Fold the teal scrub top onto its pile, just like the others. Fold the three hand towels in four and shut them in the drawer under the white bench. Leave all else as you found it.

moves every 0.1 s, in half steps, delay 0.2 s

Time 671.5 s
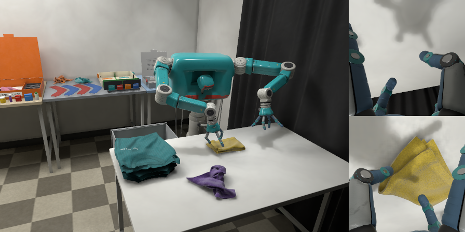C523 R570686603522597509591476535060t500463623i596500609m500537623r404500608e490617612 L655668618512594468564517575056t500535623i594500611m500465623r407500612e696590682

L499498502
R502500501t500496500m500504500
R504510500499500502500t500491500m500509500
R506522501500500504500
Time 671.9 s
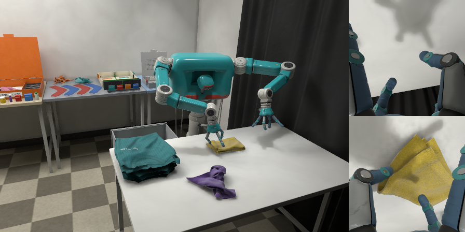C523 R570686602523597509590476535061t500463623i596500609m500537623r404500608e490617612 L655668618512594468564517575056t500535623i594500611m500465623r407500612e696590682

R509528501499500506500
R509528501497500505500
R506522501
R502518501
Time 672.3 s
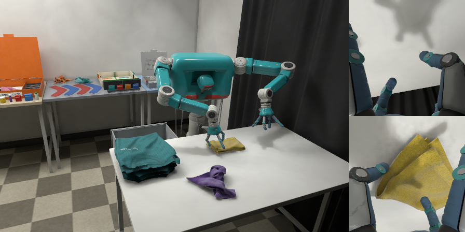C523 R572692602519598508591479535077t500455623i596500609m500545623r404500608e494619614 L655668618512594468564517575056t500535623i594500611m500465623r407500612e696590682

R500514500
R499514502
R499512502
R499510502
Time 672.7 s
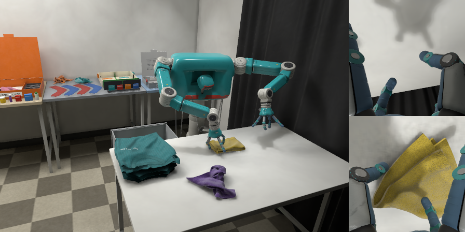C523 R572695602519598507591480535078t500455623i596500609m500546623r404500608e496621615 L655668618512594468564517575056t500535623i594500611m500465623r407500612e696590682

R501506503
R501502503
hold
Rm500499500
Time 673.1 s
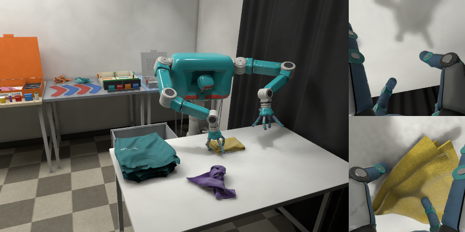C523 R572697602519598507591480535078t500454623i596500609m500546623r404500608e496622616 L655668618512594468564517575056t500535623i594500611m500465623r407500612e696590682

Rt500505500i499500500m500492500r501500501
Rt500512499i497500502m500483498r504500504
R501502503t500519497i495500504m500475495r505500504
Rt500498500i502500499m500503500r499500499
Rt500492501m500512501
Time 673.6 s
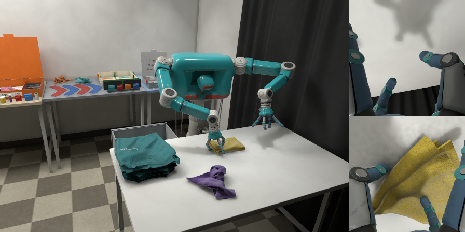C523 R572698602519598507591480535062t500462623i594500610m500537622r405500610e496622616 L655668618512594468564517575056t500535623i594500611m500465623r407500612e696590682

Rt500494502m500513503
Rt500497501m500510501
R498500499t500499501m500503501
Rt500505499i499500501m500490498r501500501
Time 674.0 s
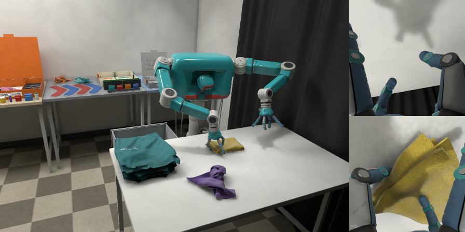C523 R572698602519598507591480535067t500462623i596500608m500542623r404500609e496622616 L655668618512594468564517575056t500535623i594500611m500465623r407500612e696590682

R500502500t500512497i496500503m500478495r505500504
Rt500519494i495500504m500469490
Rt500515496i495500504m500478493r505500504
Rt500507499i495500504m500490498r505500504
